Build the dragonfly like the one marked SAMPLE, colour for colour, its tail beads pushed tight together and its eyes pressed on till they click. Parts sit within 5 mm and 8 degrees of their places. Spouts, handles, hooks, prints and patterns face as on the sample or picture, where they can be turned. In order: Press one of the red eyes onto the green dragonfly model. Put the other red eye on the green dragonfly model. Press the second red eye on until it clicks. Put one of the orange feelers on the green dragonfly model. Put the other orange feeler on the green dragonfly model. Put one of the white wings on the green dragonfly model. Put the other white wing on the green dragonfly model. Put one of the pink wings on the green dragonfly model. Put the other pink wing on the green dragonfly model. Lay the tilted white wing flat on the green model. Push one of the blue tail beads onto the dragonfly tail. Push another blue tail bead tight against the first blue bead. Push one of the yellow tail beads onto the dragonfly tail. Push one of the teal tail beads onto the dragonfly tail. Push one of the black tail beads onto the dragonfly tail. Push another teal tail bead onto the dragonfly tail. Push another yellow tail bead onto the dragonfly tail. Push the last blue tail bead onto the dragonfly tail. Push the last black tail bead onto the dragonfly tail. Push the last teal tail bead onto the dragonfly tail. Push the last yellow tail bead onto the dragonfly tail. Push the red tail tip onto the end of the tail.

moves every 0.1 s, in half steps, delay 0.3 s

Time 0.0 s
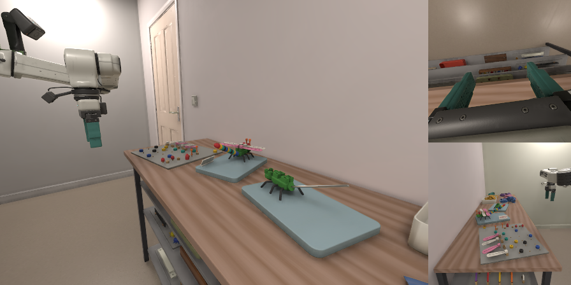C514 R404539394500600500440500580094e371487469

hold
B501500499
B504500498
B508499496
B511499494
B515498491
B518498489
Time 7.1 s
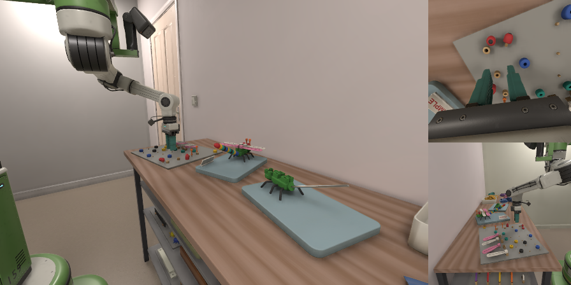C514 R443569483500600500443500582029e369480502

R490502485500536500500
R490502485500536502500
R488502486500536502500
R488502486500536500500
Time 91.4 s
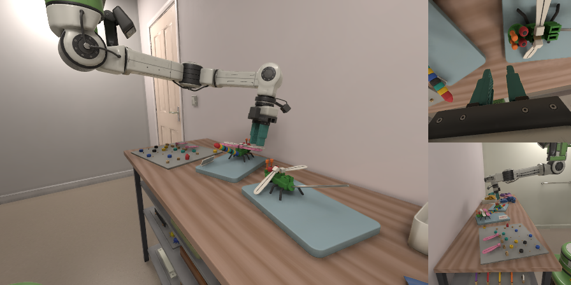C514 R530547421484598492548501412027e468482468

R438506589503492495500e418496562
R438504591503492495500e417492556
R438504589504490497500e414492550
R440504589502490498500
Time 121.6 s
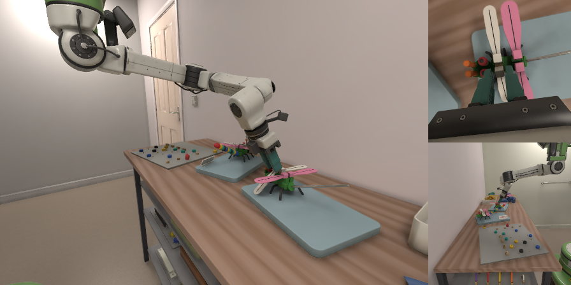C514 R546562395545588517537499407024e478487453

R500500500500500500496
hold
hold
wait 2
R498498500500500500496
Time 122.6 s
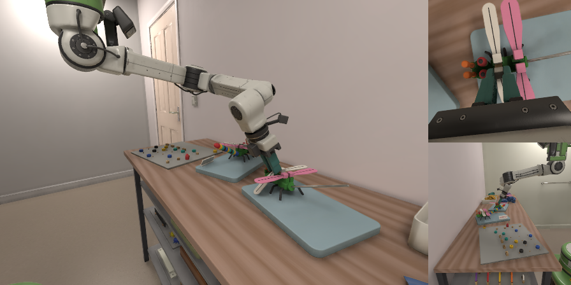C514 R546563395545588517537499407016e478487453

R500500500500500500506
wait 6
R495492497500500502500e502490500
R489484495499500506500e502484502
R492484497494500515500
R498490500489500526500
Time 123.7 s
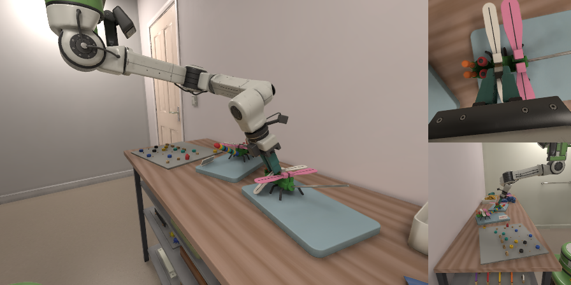C514 R546563395545588517537499407015e478486453

R504490499488500530500
R504490499488500532500
R502490502488500532500
R502490502488500530500
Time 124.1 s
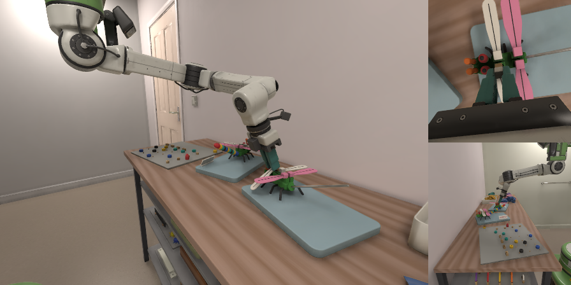C514 R545560395533594512537499407015e479485452

R504490499488500530500
R504490501488500530500
R502488502488500530500
R502488502488500530500
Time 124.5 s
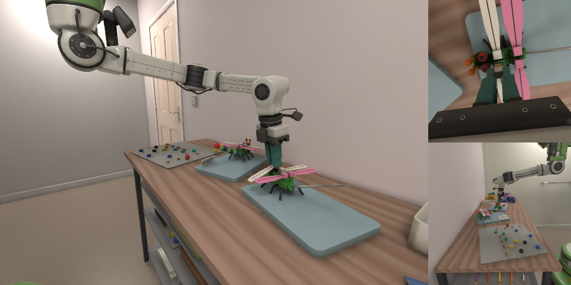C514 R546558395507600503537500407015e481487448

R502488500489500526500
R502492500493500519500
R500494500497500510500
R500498500
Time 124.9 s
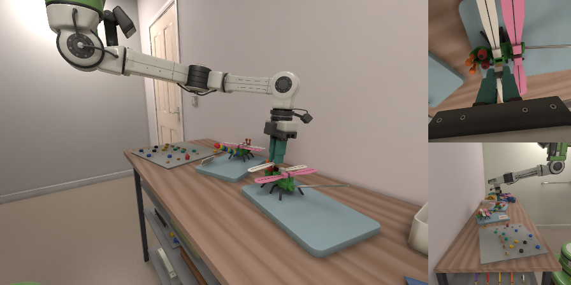C514 R547556395485599494537500407015e484488440

hold
hold
R500508500498500498500
R500516500495500497500
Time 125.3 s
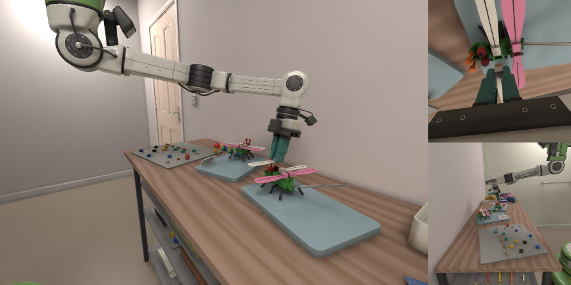C514 R547555395480598493537501407015e485488437

R500520500
R500520500498500498500
R500516500
R498512500
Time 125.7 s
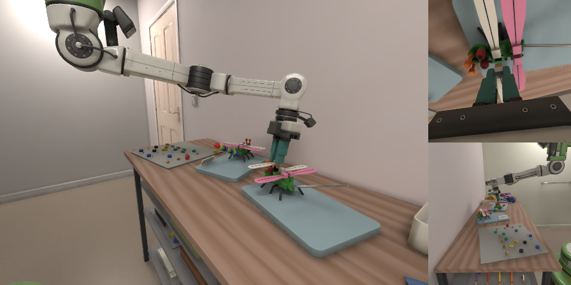C514 R547558395482598491537498407015e484490438

R498510500e504498497
R500510500
R500512500
R500516500
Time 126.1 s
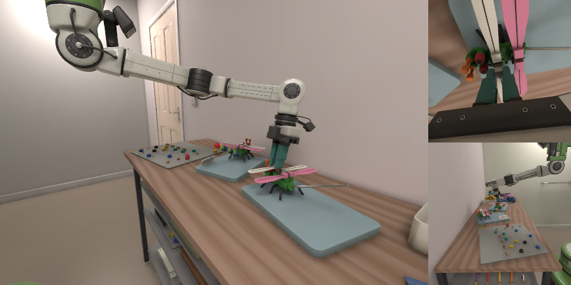C514 R547561395482598490537498407015e484491438

R500520500
R500520500
R500516500
hold
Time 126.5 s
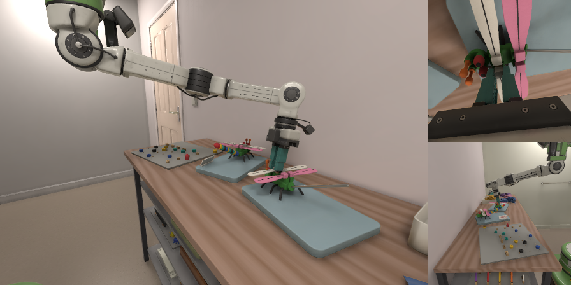C514 R547563395482598490537497407015e484492437

hold
R500504500
R500502500500500500510
R500500500500500500503
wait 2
R498500500502500500496
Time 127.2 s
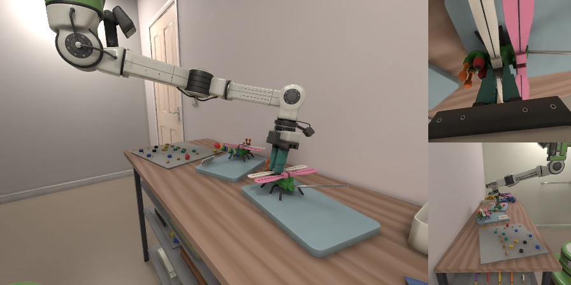C514 R547564395482598490537498407015e484493436

hold
hold
hold
hold
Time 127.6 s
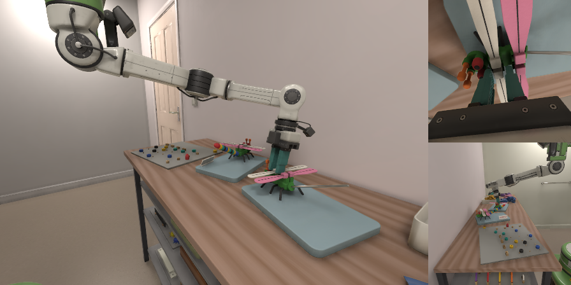C514 R547564395482598491537498407018e484493436

hold
hold
R500478500
R499458504500500500513
R486448518498494500500
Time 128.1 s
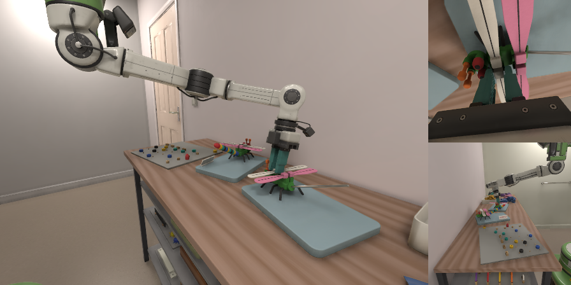C514 R547564395482598491537498407021e484493436

R470452534498488502500
R457460552499478504500e470486575
R450468560497470506500e457492583
R441472571495464509500e446500588
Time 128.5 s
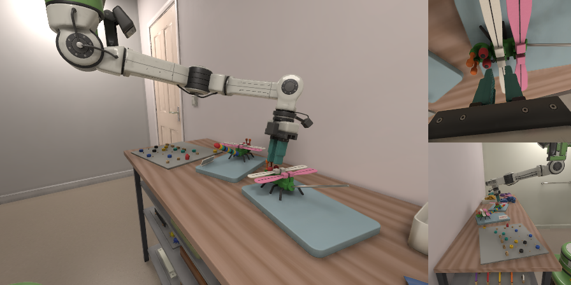C514 R544555399482598490541498409030e482489444

R434470578495462509500e432504592
R431470582495464509500e424506589
R433470582495464507500e421506582
R434472578493464507500e417506574
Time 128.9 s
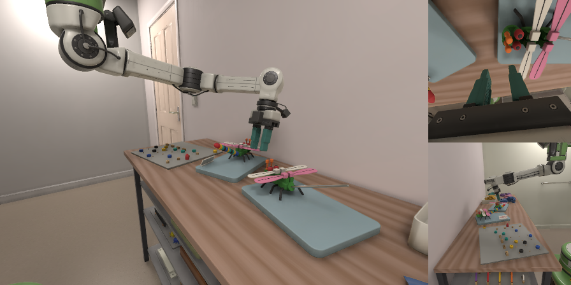C514 R532548414481597482563498422034e470488464

R439474571493466507500e420502564
R455480557495474505500
R471486538498484502500
R484494518498492502500
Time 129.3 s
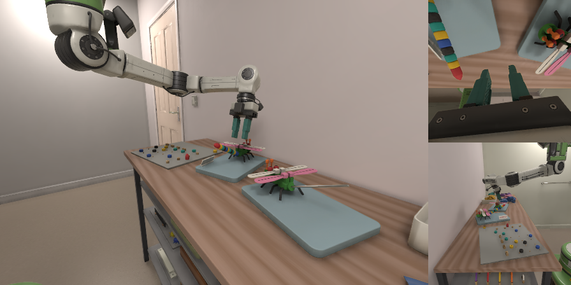C514 R518542431483595473581498441034e453489480

hold
hold
hold
B500500502
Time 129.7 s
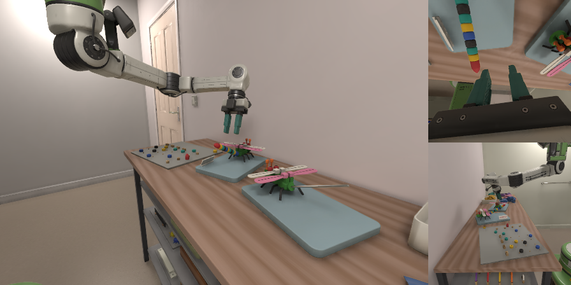C514 R514541436484594470586498448034e447490484

B496497510
B488491526
B481486543
B476482554
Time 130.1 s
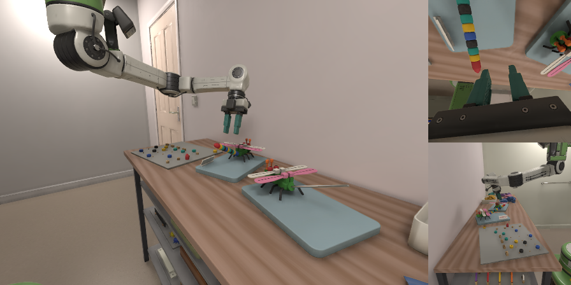C514 R513541438484594470586499449034e445490485

B474480560
R500498498 B475480559
B478482552
B483487539
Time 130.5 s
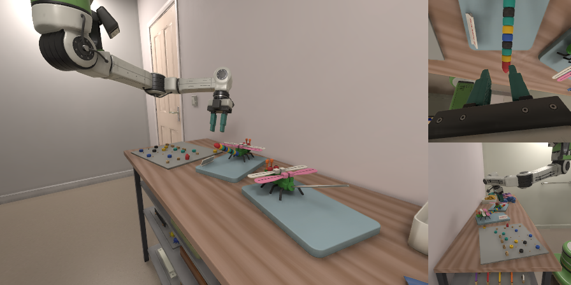C514 R495541454489594468593499463034e421490489

B490493522
hold
hold
hold
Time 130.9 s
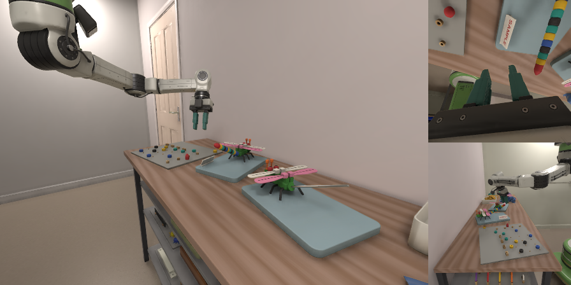C514 R480540463493594467597499475034e402490490

hold
hold
R487508508498494500500
R472518518498488500500
R454532533496480501500
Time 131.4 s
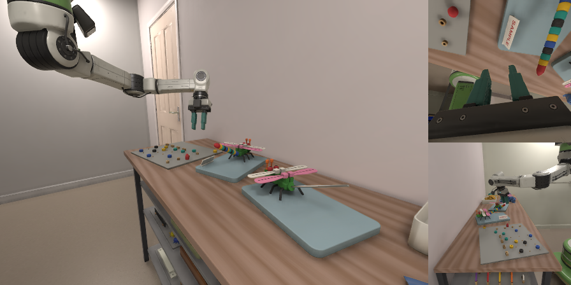C514 R479540464493594467597499475034e402490490

R441540541494476501500
R434546546494472501500e415534500
R432546548494470501500e417526497
R430546548492470501500
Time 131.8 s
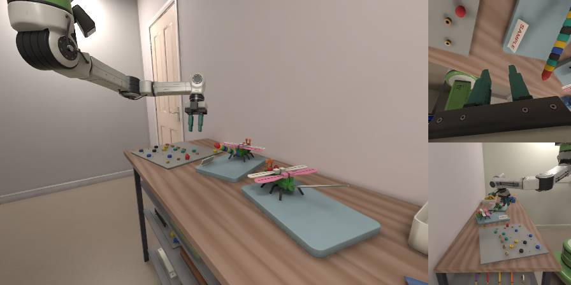C514 R472546469496593464599499486034e390496491

R432546548492470501500
R432548550494470501500
R432548550494470501500
R434546548494472499500e434526477
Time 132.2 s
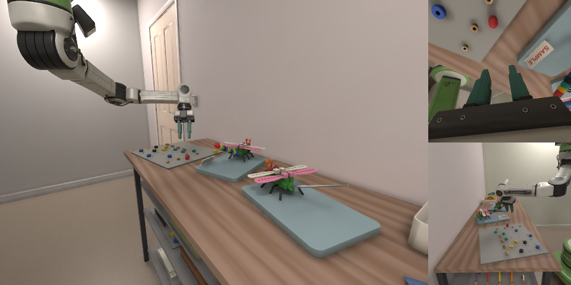C514 R458556479504591459600499508034e372503489

R441542543496474499500e442520478
R454532535496480499500
R469520523498486500500
R483510510
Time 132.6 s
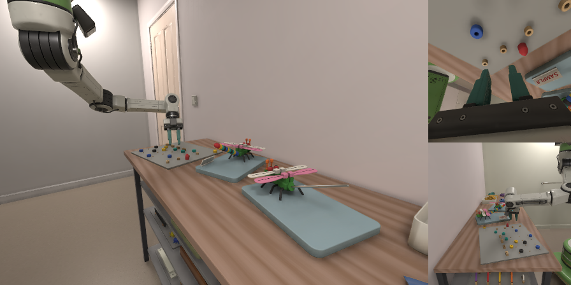C514 R444566490514589457596500529034e358509484

R494502503500498500500
hold
hold
hold
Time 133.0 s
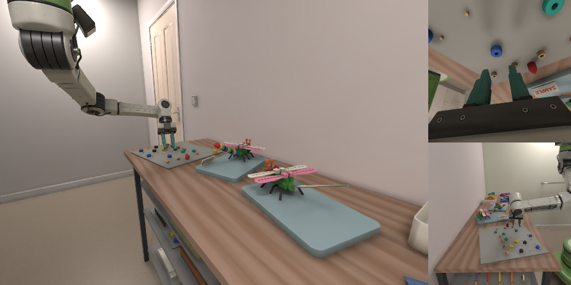C514 R438570494518588457593500537034e354511482

hold
hold
hold
R502498500
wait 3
R498514498
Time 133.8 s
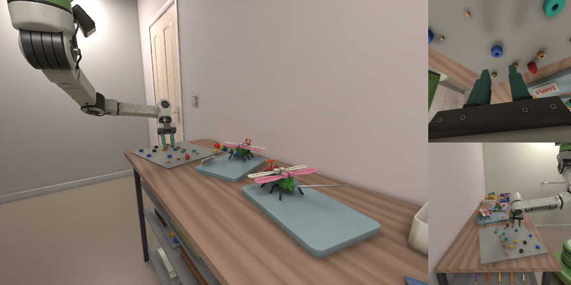C514 R438570494518588457593500538034e354510483

R498530498
R498540500
R500540500
R500532500
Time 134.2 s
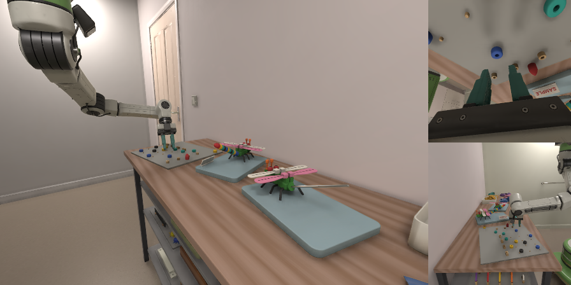C514 R438574494518588457593500538034e355512482

R500524500
R500516498
R500508498
hold
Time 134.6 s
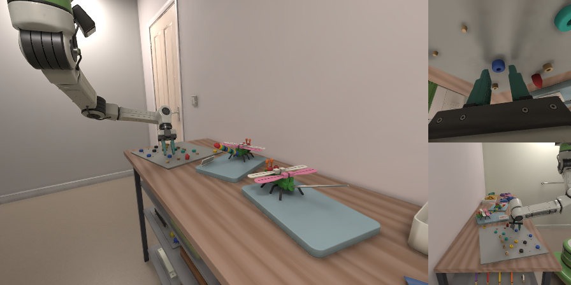C514 R438580494518588456593500538034e356515480

hold
R500498500500500500492
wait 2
R500500500
hold
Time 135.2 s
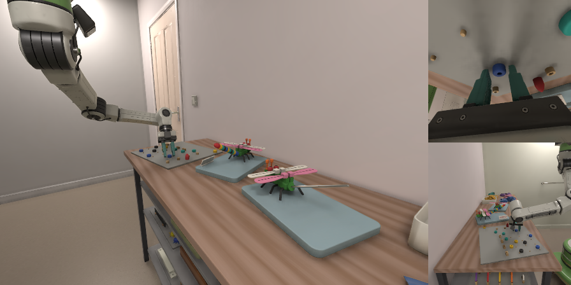C514 R438581494518588456593500538034e356516480

R500500500500500500492
hold
R500498500500500500492
hold
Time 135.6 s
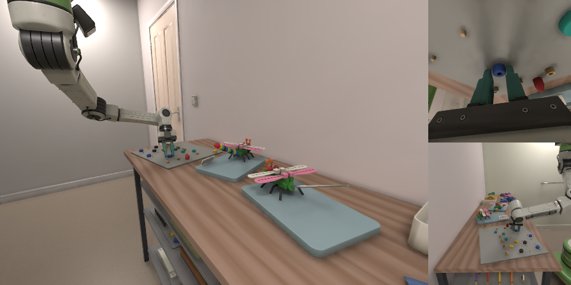C514 R438581494518588456593500538022e356516480

R500500500500500500492
Re499492504
hold
hold
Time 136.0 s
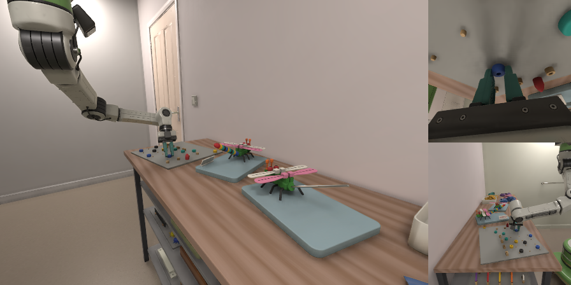C514 R438581494518588456593500538021e356516480

hold
R500480498
R500458500
R506432503
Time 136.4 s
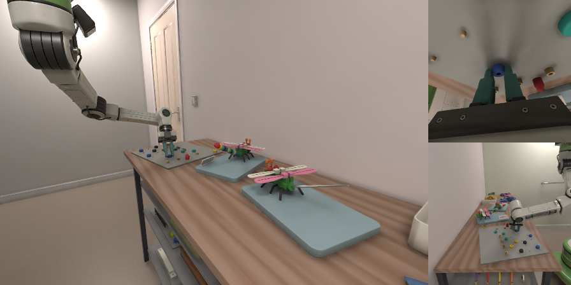C514 R438581494518588456593500538021e356515481

R513416504
R517414508502500502500
R522420511505498503500e512452525
R522434513513492506500e510450525
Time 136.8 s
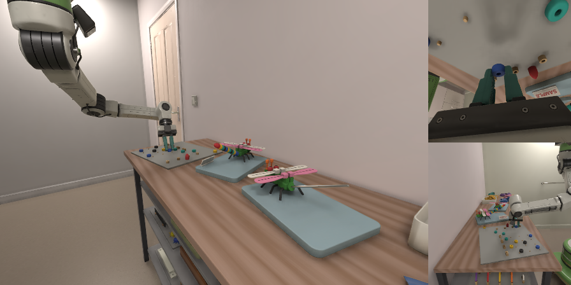C514 R439568495518588457593500538021e355510483

R520448515524486511500e507450521
R521454517528484512500e511448521
R521452519528484514500
R521452519527482516500
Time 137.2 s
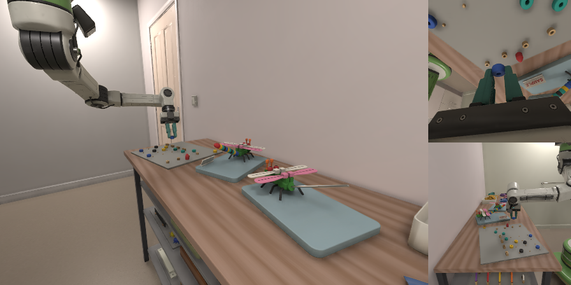C514 R443554497515593467590500543021e357500488

R523450519527482516500
R525450519527484518500
R525452519527484518500
R520464513520488513500
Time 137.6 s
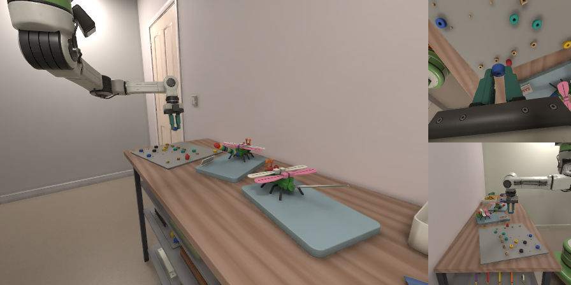C514 R449542502506599491583500555021e363487493

R511476509511494509500
R507484509507496505500
R509486505507496505500
R505490503505496503500
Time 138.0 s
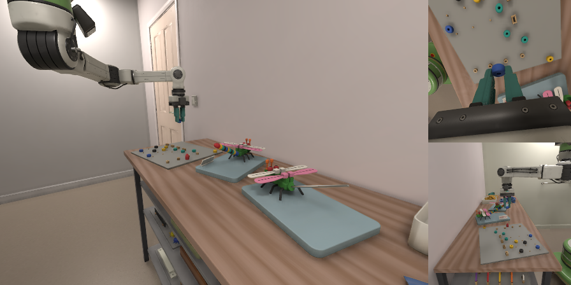C514 R452536505497600503579500561021e372478495

hold
hold
hold
hold
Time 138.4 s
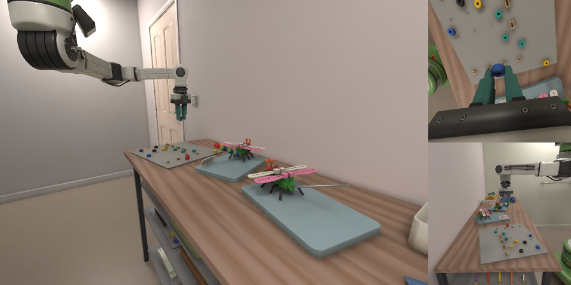C514 R453534506495600506577500563021e374476495

Re502508500
Re502528498
Re501540496
hold
hold
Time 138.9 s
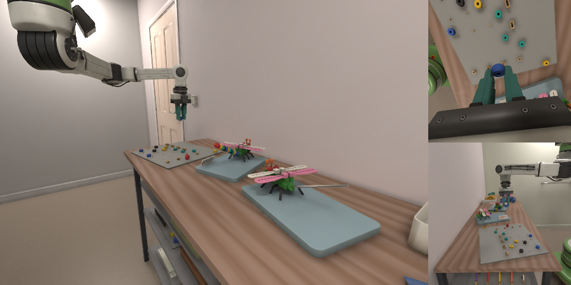C514 R454534506495600506578500563021e374478495

hold
B500497497
B498490488
B496480475
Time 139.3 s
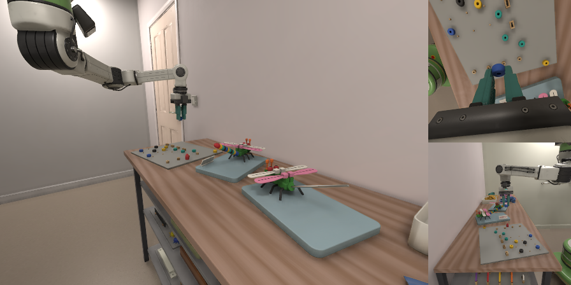C514 R454534506495600506578500563021e374481495

B494470462
B493462452
B491455444
B490450436
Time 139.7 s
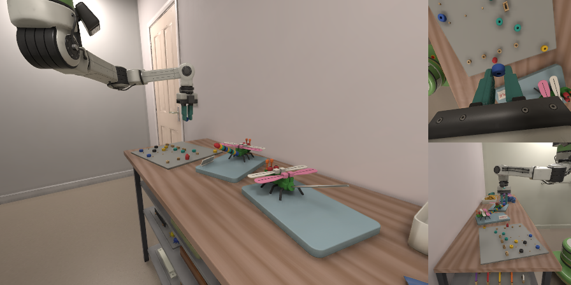C514 R471534489496600506582500557021e391481484

B488446431
B488444429
B488444429
B488446431
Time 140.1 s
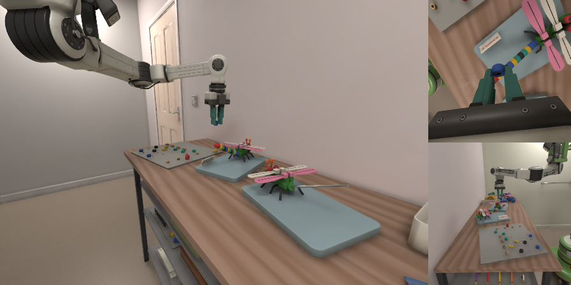C514 R510534440497600507591500540021e431481451

B489450436
B491456443
B493463451
B495470462
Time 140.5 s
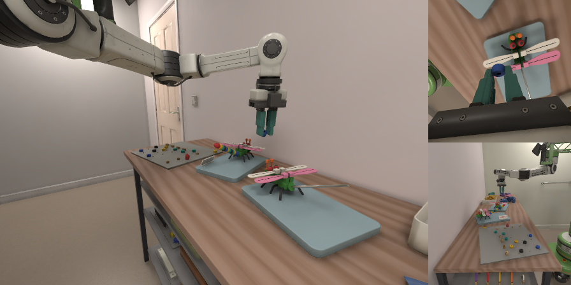C514 R544534373499600508598500518021e467481406

B496479474
B498490487
hold
hold
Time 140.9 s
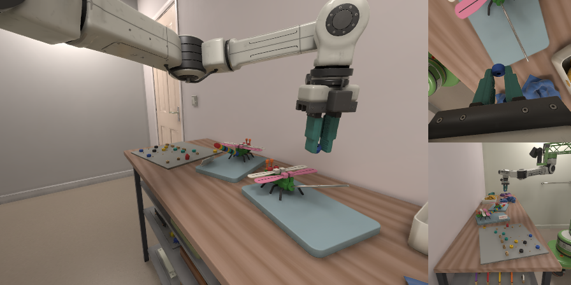C514 R554534340499600508600500508021e483481378

R500500498
hold
hold
hold
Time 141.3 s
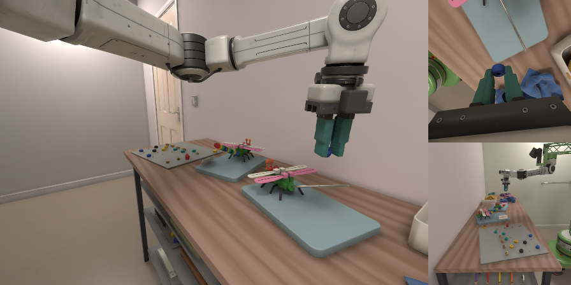C514 R554534340500600508600500508021e483481377

R510508501508496501500
R520516501516490502500
R526522500523488503500
R531526504527486504500
R533528502529484504500
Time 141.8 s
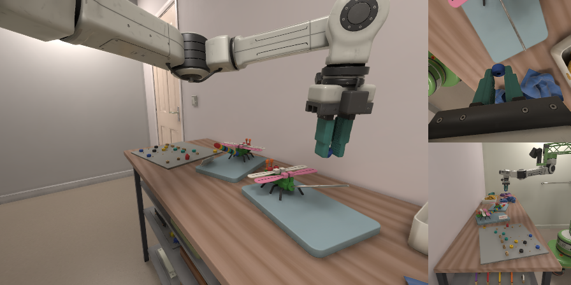C514 R556535341499599512600500510021e486481375

R533528502529484506500
R533526502529486506500
R531526502529486506500
R531526502527484508500
